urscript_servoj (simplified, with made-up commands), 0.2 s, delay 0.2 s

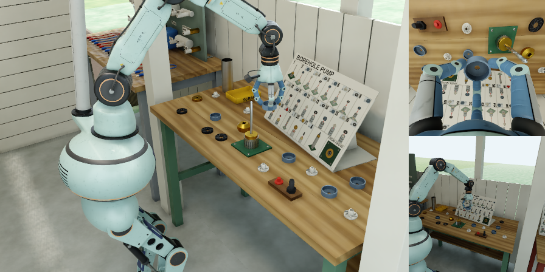R joints 26 24 94 4 54 -86, 455 -230 238, 1 -1 -100, 54 84 0, 46, tips 0 -30 146, 27 16 146, -28 16 146. Torso joints 274. Base. Camera -421 -1302 880, 43 76 -49, 86 -52 -6
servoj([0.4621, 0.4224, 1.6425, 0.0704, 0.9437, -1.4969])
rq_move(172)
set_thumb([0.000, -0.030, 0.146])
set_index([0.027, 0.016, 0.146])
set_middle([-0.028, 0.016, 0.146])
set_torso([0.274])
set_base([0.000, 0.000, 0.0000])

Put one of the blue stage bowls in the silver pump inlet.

servoj([0.2824, 0.4076, 1.6568, 0.0511, 0.9401, -1.3077])
rq_move(198)
set_thumb([0.000, -0.020, 0.143])
set_index([0.015, 0.008, 0.142])
set_middle([-0.016, 0.009, 0.142])
